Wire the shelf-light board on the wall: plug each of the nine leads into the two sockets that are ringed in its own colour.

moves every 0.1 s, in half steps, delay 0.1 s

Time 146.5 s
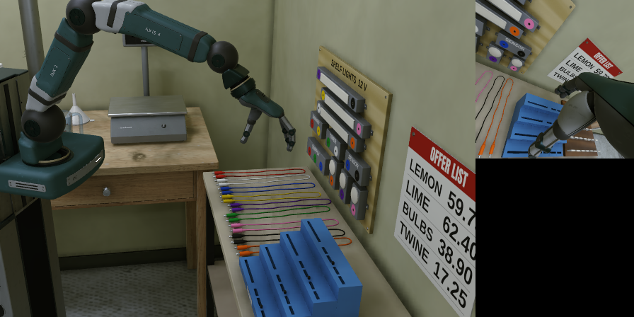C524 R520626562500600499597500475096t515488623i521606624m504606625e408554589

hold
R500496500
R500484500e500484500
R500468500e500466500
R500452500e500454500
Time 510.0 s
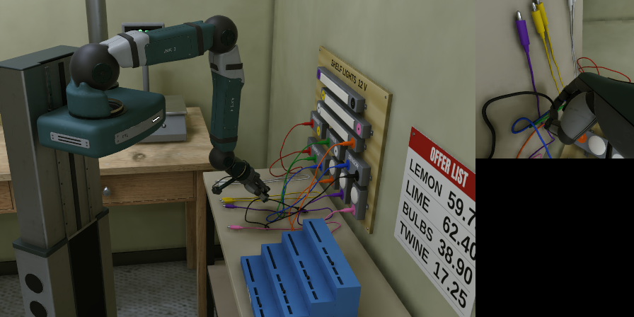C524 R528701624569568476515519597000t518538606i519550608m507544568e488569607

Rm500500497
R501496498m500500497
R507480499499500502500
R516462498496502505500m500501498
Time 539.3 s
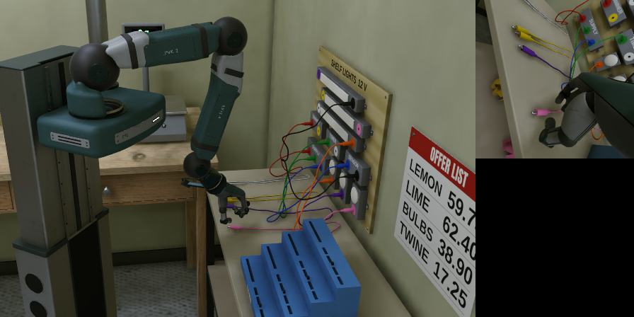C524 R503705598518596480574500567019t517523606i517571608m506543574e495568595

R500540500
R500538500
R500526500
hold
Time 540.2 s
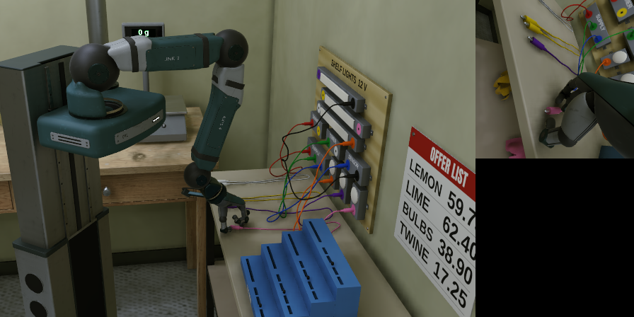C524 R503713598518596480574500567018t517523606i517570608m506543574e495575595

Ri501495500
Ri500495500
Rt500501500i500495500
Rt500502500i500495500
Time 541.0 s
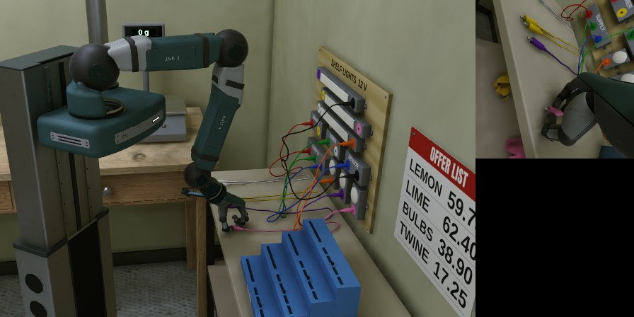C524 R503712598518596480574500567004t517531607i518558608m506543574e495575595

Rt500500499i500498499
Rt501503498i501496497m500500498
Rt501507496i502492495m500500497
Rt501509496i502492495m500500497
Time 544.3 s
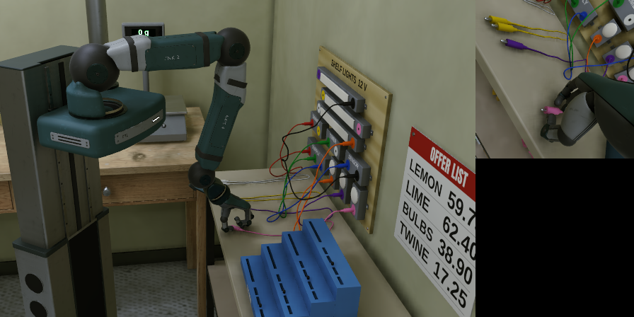C524 R503713597505599490588500547010t518529606i518565607m506543574e496574592

hold
Rt500501500i500498500
Rt500504500i500495500
hold
Rt500504500i501495500
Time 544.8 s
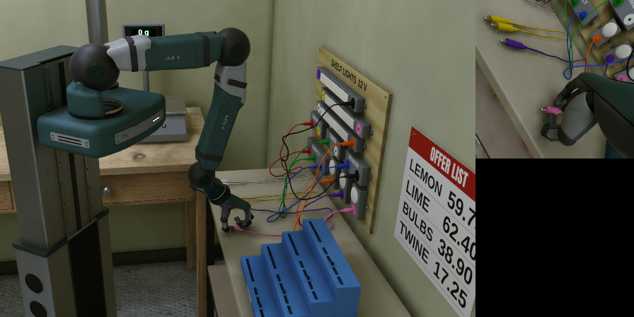C524 R504713596505599490589500547006t518531607i518562608m506543574e496574592

Ri501495500
Rt500498500i500499500
Rt500500499i500498499m500500499
Rt500501498i500498498m500500497
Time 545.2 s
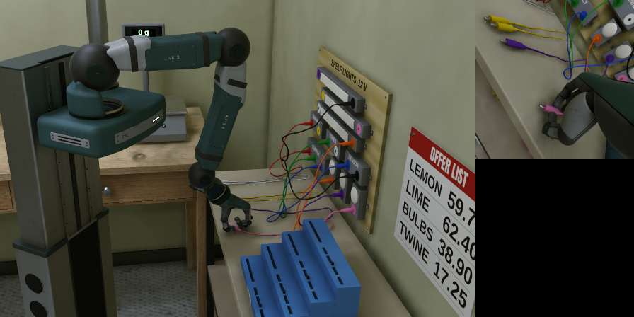C524 R503713596505599490588500547005t518532607i518559608m506543574e496574592

Rt501504498i501496498
Rm500500497
Rt500503499i500497499m500500497
Rt500503499i500496499m500500497
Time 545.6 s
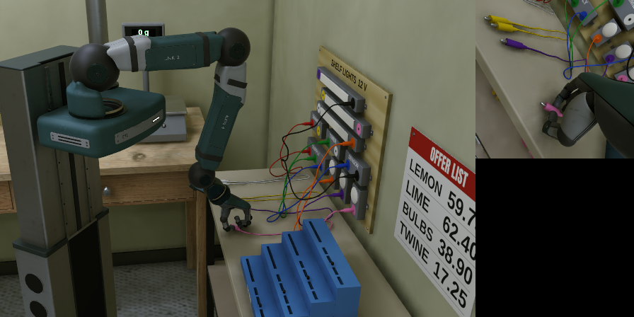C524 R503713596505599490588500547001t518534605i519558607m506543570e496574592

Rm500500497
Rt500504499i501495498m500500497
Rt500505499i501494497m500500497
Rt501507498i502492496m500500497
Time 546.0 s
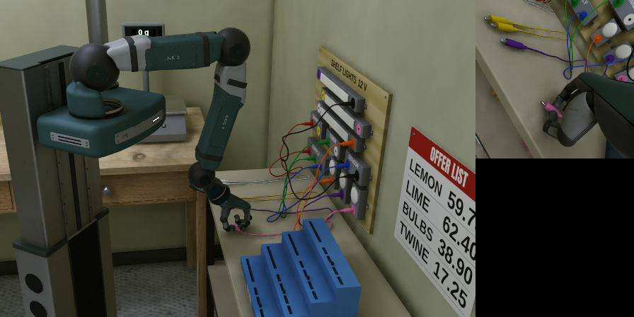C524 R503713597505599490588500547001t518535605i518557608m506543566e496574592

Rt501508497i502491495
Rt501509497i502490495m500501498
Rt500509496i501490494
Rm500501499
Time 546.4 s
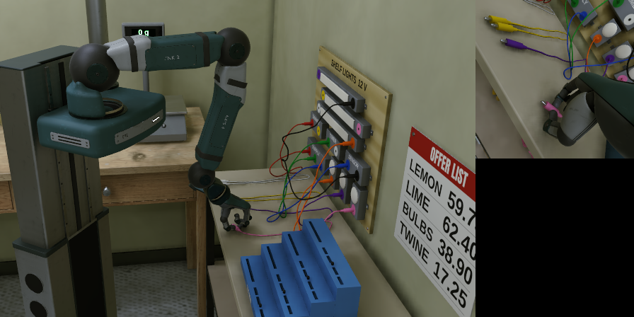C524 R503712597505599490588500547000t518536606i519557608m506544564e496574592

Ri502489493m500501499
hold
Rt501510496
hold
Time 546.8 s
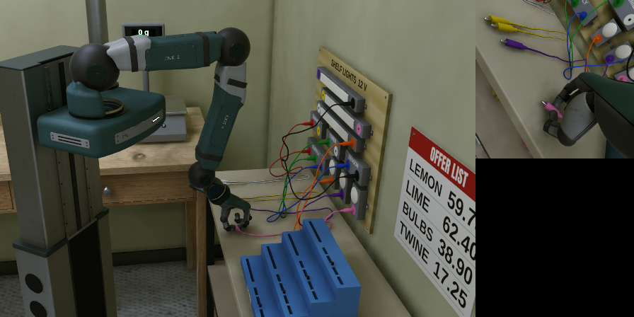C524 R504712597505599491588500547000t518536606i519557608m506545563e496574592

R501502498t501510495i502488492
hold
hold
Rt501511495i502487492
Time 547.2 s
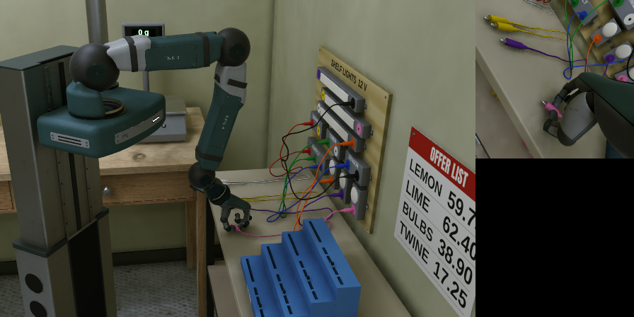C524 R504713596505599490589500547000t518536606i520557608m506545563e497574592

Ri502487491
R501500498502504501500t501510495i502488492
R501502498506510502500
R501502498511520504500t501509496
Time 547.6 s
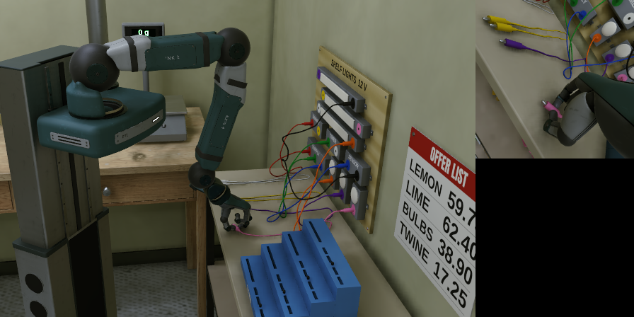C524 R504713596503600492590500544000t518536606i519557608m506545563e497574591

R501502496519530506500i501489493
R500502496527542509500t501508497i501490493
R499502497533548509500t500507497
R499502497536550506500i502490494
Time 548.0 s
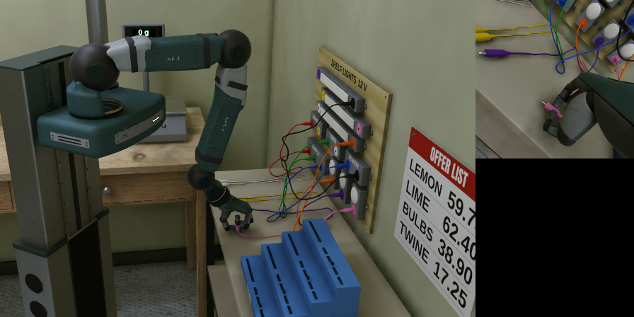C524 R503713597498599510598500518000t518536606i520556608m506545563e497575589

R499502497539550500500
R497504497539550499500
R497504497543548496500i502491495
R497506497544544492500
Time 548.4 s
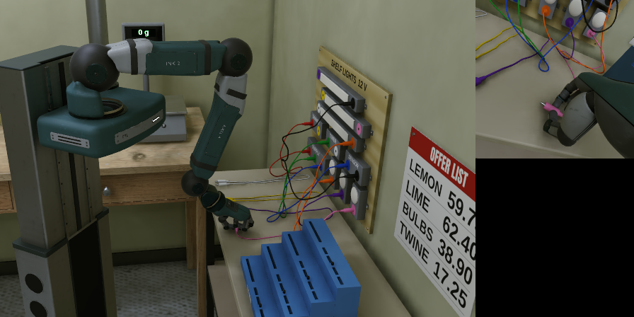C524 R503713598506593537599500483000t518535606i519556608m506545563e498582588

R498504499546540486500
R498504499543534485500
R498506499536526486500
R498504499526518489500
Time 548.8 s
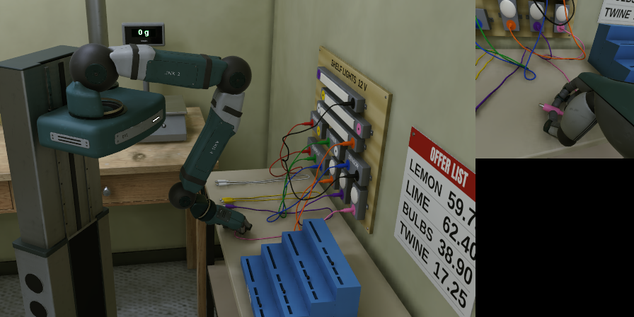C524 R504712598526577559591500460001t518535606i520556607m506545563e497593587

R498504499516510491500
R500504500509504495500
R500504500
R500504500501500498500
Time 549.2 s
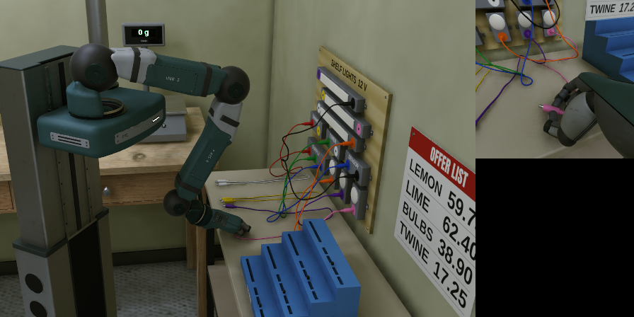C524 R504712598532571563589500455001t517535606i520556607m506545563e497597587

hold
hold
Rt502510495i501490494m500500501
Rt503518490i503483488
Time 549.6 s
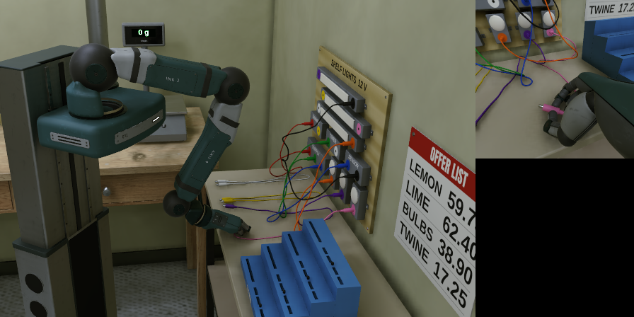C524 R504712598532571563589500455001t518535606i519556607m506545563e497598587

Rt504523485i505479484
hold
Rt503523485
Ri505478483m500500499
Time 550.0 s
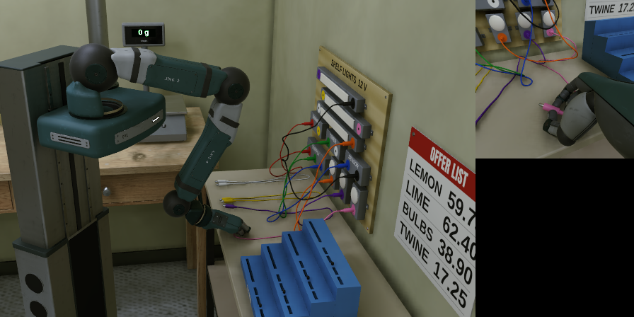C524 R504712598532571563589500455000t519536606i519556607m506545563e497598587

R498498499
R500478500
R504452500500502500500
R516426498505506504500
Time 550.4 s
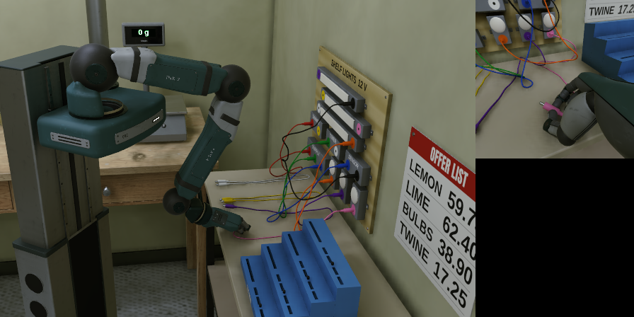C524 R504708598532571563589500455000t519536606i519556607m506545563e498593587

R532412496509512510500
R552404495514520519500
R567402495519526523500
R574402493522528526500
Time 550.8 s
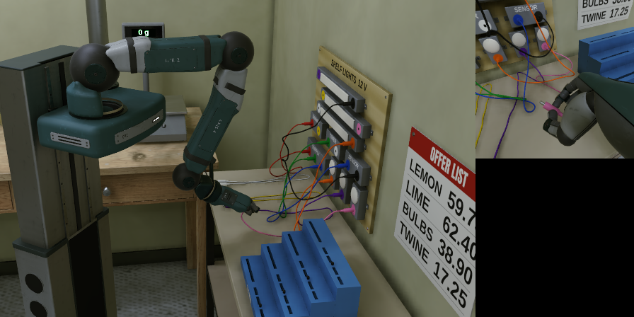C524 R514689597532568566582515444000t519536606i519556607m506545562e498567584

R577402492520530525500
R577400490520530525500
R577400492520530525500
R577400492518530525500
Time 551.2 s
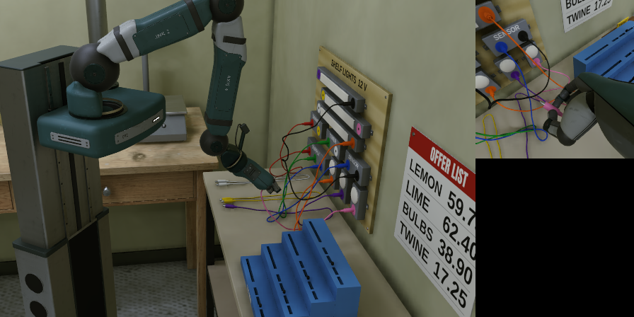C524 R530668596535564568564538433000t519536606i519556607m506545562e488538578

R577402492518532525500
R577402490517532526500
R577402492516532526500
R575400491514532523500
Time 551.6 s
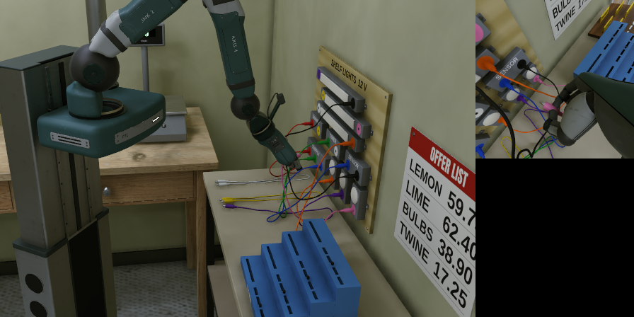C524 R546648595539562568539556427000t519536606i519556607m506545562e475521574

R575406491513532522500
R578422495511528520500
R580442500509522516500
R578472505504512510500
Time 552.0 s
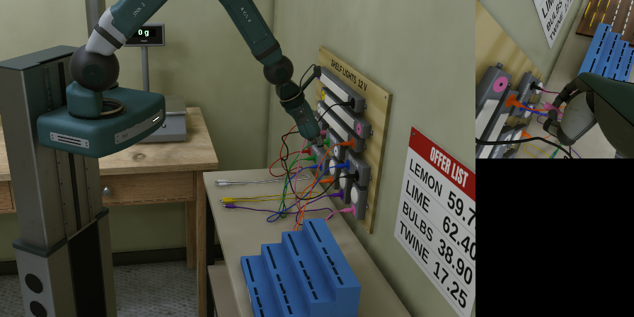C524 R562631594544562565516566426000t519536606i519556607m506545562e472517572

R569498506
R552510506
R535508503
R518504503
